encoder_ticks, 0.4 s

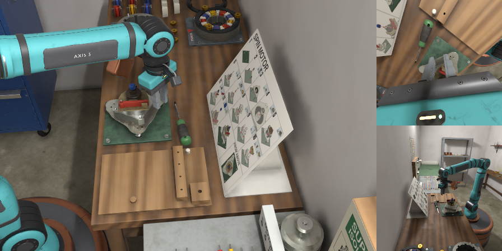R joints 0 -9 110 0 79 -115, 560 4 955, 0 0 -100, -91 -42 0, 22. Camera 233 -841 1801, 30 62 -73, 89 -46 -1
2045,1942,3295,2051,2951,742,22

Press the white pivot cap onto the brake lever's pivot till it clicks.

2122,1976,3291,2044,2923,445,19
